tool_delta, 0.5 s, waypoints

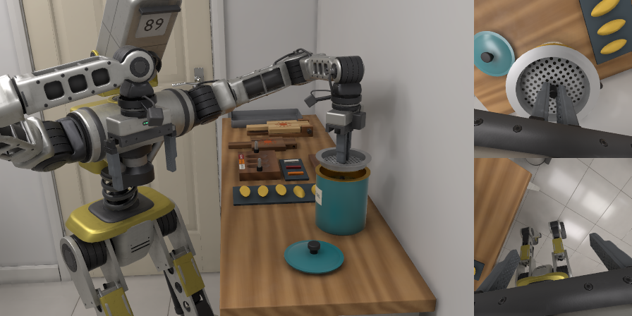R -186 351 839, 0 100 0, -72 0 -70, 110. L 242 420 1075, 0 100 0, 58 1 81, 12. Base. Camera 603, -1 36 93, 100 3 0

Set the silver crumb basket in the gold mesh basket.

R500500500 L500500529500500500495 B500500500
